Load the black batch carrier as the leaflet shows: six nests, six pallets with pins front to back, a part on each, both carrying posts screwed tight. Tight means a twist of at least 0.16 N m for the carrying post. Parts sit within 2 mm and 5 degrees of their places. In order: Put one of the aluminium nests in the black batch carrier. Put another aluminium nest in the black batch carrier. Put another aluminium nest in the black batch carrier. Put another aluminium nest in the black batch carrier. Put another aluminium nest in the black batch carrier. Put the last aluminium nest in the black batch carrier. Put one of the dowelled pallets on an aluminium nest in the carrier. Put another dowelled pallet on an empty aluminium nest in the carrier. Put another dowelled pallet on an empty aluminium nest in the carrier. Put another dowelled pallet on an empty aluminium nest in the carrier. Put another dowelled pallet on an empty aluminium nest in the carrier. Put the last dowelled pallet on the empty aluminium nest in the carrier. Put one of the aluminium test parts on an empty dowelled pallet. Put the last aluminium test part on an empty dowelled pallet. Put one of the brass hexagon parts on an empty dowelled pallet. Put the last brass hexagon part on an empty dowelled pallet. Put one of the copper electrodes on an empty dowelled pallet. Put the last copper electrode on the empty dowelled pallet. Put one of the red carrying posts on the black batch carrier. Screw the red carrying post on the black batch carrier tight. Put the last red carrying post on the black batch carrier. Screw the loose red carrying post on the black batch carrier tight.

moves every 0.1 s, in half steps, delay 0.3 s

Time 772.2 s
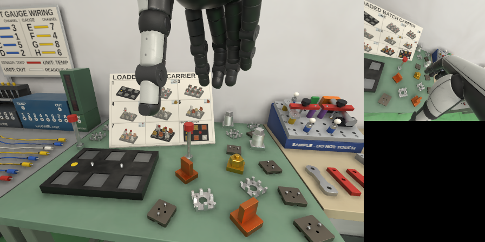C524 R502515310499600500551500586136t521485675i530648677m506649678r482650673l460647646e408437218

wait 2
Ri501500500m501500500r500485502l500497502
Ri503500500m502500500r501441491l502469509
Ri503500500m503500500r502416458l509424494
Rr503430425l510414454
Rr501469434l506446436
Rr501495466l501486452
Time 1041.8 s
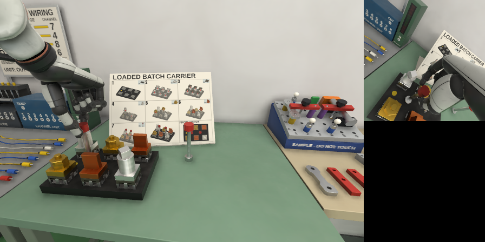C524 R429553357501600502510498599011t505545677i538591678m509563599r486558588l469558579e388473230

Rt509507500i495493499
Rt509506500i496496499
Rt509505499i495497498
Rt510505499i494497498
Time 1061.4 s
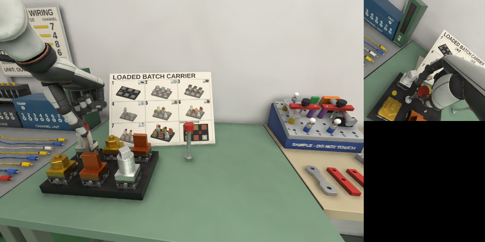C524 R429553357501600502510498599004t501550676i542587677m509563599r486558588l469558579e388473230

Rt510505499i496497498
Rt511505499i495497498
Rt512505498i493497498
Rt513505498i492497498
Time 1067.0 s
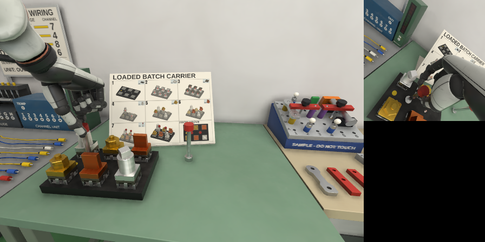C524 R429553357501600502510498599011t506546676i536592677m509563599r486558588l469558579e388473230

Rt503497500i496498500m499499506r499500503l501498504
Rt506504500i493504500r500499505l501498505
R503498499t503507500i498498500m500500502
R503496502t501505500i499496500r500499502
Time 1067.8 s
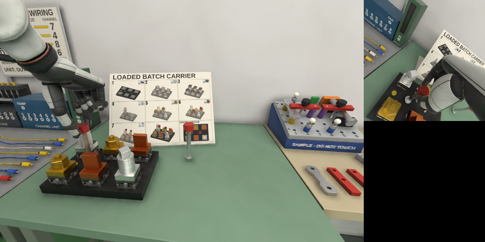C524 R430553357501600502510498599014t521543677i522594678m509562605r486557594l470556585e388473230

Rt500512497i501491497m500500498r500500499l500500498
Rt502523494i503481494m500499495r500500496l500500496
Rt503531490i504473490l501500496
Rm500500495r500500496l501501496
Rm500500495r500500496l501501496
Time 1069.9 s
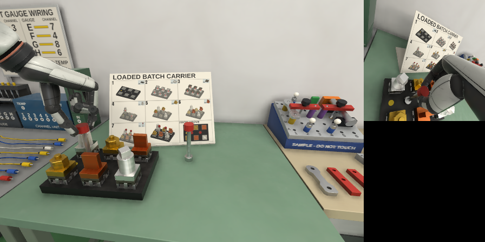C524 R430553358501600501564498577011t516544676i522590677m509564589r486560580l469560572e390473228

hold
R501498498500500500500
hold
Rt509530490
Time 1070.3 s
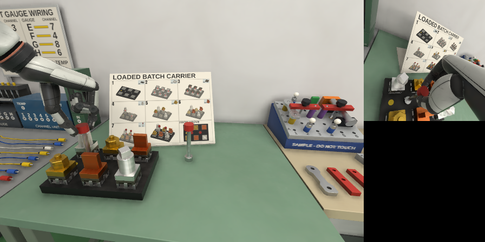C524 R430553358501600501559498580012t519544676i522590677m509564589r486561579l469560572e390473228

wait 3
R503498499500512500500
R503496499500522500500
R503496499500518500500t511530490i504476492
hold
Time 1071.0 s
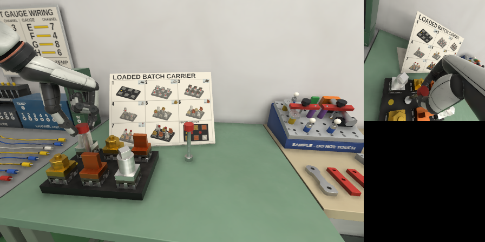C524 R430553358501600501559498581012t519544676i522590677m509564589r486561579l469560572e390473228

hold
hold
hold
hold
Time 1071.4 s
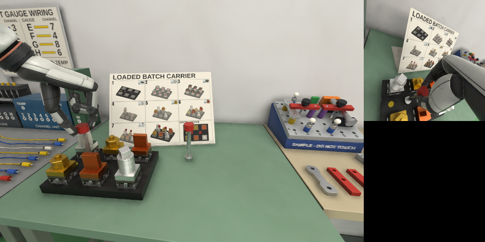C524 R430553358501600501567499574012t519544676i522590678m509564589r486561579l469560572e391473229

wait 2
Rt509524493i502480494
R501494498t504509498i501492498
R501492498t500499500i500501500
Rt500499500i500501500
Rt500499500i500502500
R500498500t500499500i500502500
Rt500495500i500505500m500499502r500499501l500499501
R501500498t501489499i499509500m500499508r500498506l501497504
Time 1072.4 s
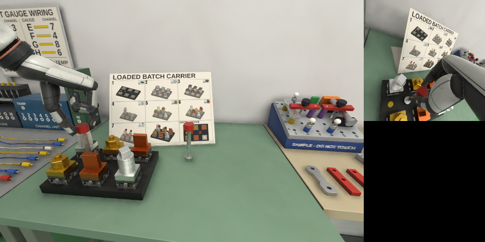C524 R430552358501600501567498574015t519541677i522592678m509564589r486561579l469560572e391473229

Ri500506500m500499508r500498505l502496506
Rt502495500i500503500m500500509r500498509l501499506
Ri500501500m500500508l500499504
R500492500m499499507r500500505
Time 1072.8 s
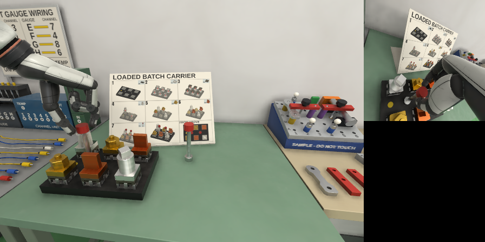C524 R430552358501600501568498574026t520534676i522599678m509563594r486559583l469557575e391473229

R500480500t500501500r500500503l500500502
R509468500500498500500m500500502r500500503l501500502
R524464502500496500500l501500502
R548470509500492500500m500500501r500500502l501500502
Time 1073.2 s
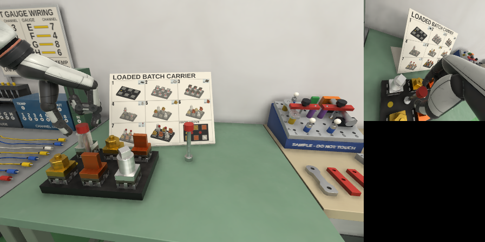C524 R430551358501600501568498574029t521531677i522601678m509562604r486558590l469556580e391473228

R576484515500486500500l500500502
R599494519499482502500l500500502
R608498519500482500500
R613498520501480498500
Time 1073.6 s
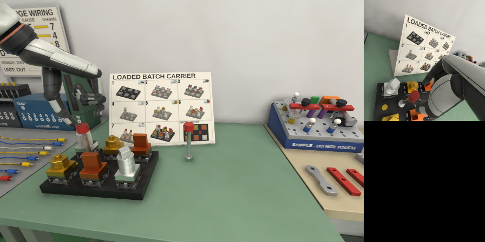C524 R435544359501600501565498576029t521531677i522601678m509562605r486558593l470556582e390473230

R615498521503480499500
R615500521503482499500
R616502522501480498500
R616504522500480500500
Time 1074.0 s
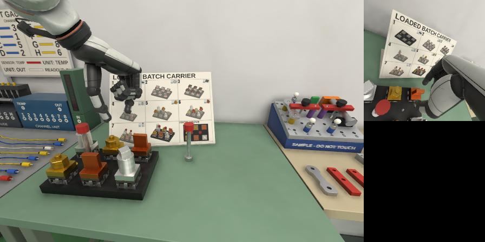C524 R461544364500600500551500586029t521531677i522601678m509561605r486558594l469556584e397472246

R614508522503482499500
R606514520503482499500
R592520515501484498500
R569524511501488498500
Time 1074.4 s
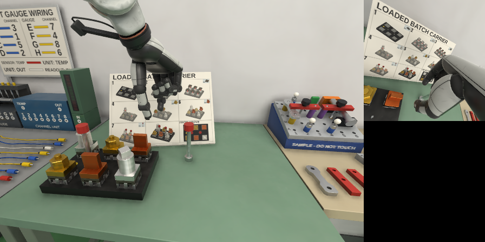C524 R487544369499600499537501593029t521531677i522601678m509561605r486558594l469556584e413477261

R538524505
R514516503503498499500
R503506499
hold
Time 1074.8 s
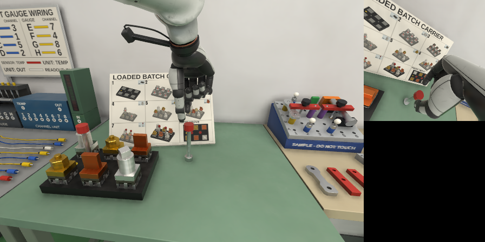C524 R504549372499600499527501596029t521531677i522601678m509561605r486558594l469556584e424483269

R497498498
hold
hold
hold
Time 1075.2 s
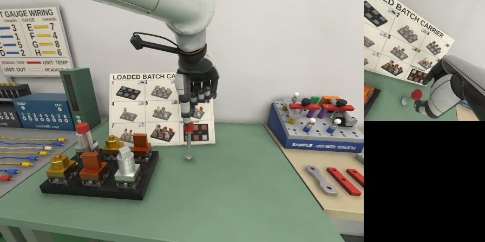C524 R506551373499600500526500597029t521531677i522601678m509561605r486558594l469556584e426484270

R497496498
R494496499
hold
hold
hold
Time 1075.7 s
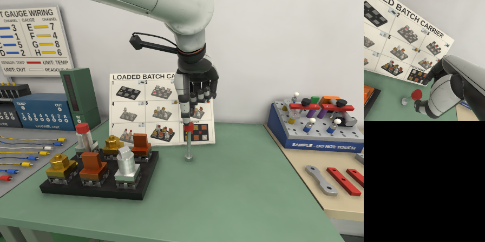C524 R506551373499600500526500597029t521531677i522601678m509561605r486558594l469556584e426484270

R499514497
R500530496
R502538497500502500500
R500532496
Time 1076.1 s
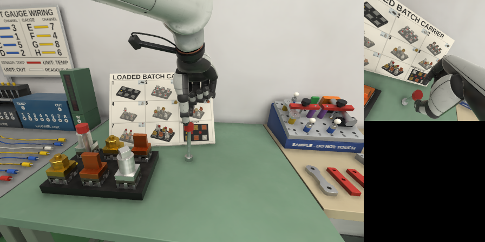C524 R505551373499600500526500597029t521531677i522601678m509561605r486558594l469556584e426484270

R499520497
hold
hold
hold
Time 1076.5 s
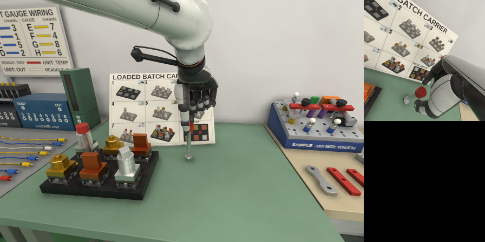C524 R505558372499600500527501596029t521531677i522601678m509561605r486558594l469556584e426484270

Rt500505500i499496500
hold
Ri499495500
Rt500504500i500495500
Rt500504500i500495500
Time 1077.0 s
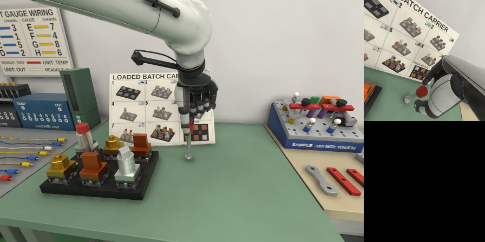C524 R506559372499600500527500596027t521533677i522601678m509561605r486558594l469556584e426484270

Rt500504500i500494500
Rt500504500i500494500
Rt500504500i500494500
Rt500501500i500497500
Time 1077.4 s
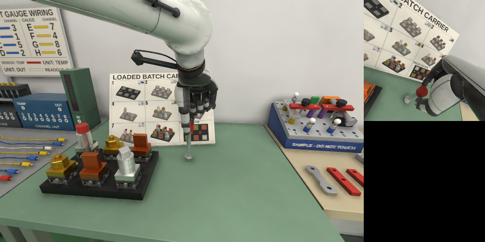C524 R506559373499600500527500596019t521538677i521595678m509561605r486558594l469556584e426484270

Rt501505499i501493498m500500499r500500499l501500499
Rt501512497i502487496m500500496r500500496l501501496
Rt501518495i502482494m500500495
Ri502484495m500500495r500500496l501501496
Rt501518495i502483495m500500495r500500496l501501497
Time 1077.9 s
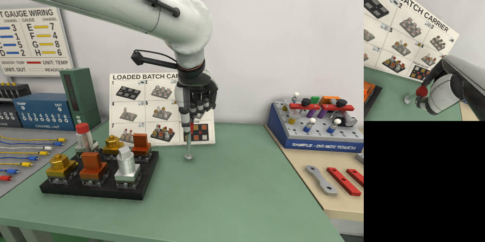C524 R506559373499600500527500596014t521541677i522591679m509561605r486558594l470556584e426484270

Ri503483495m500500496r500500496l500501497
Rm500500496r500501496l500500497
Rm500500496r499501496l500501497
hold
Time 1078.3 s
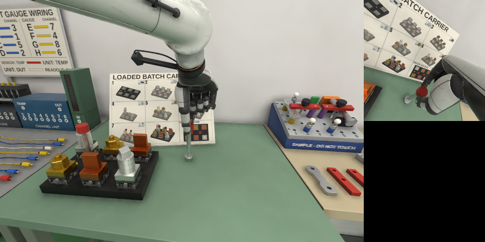C524 R506559372499600500527500596012t522542676i522589678m509562598r486558588l470557578e426484270

Rm500500496r499501496l500501497
R497488498
R497474498m500501497r500501497l500501498
R491448491
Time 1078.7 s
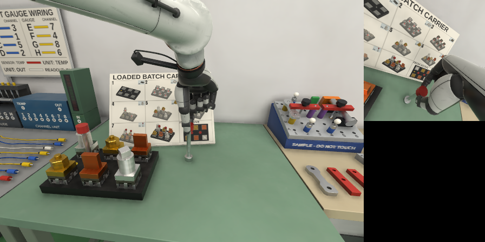C524 R506559373499600500527500596012t522542676i522589678m509562593r486558583l469559575e426484270

R479420479499498497500m500502498r500502498
R454412463499494497500
R425430446500492500500
R403454441499490502500
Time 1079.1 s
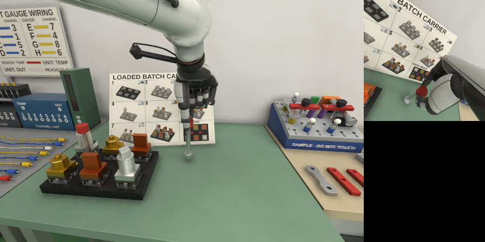C524 R505554372499600500527500596012t522542676i522589678m509563590r486559580l469560573e425483269

R387474444499490502500
R379492455498488503500
R377502470496488503500
R381516484496488503500
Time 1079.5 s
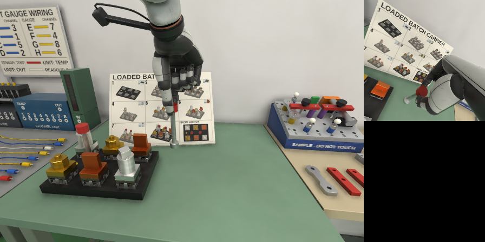C524 R487539360501600501521499598013t522542676i522589678m509564589r486561579l469560573e407474253

R388530495498490503500
R422538500498494503500
R462538502499496502500
R490528501
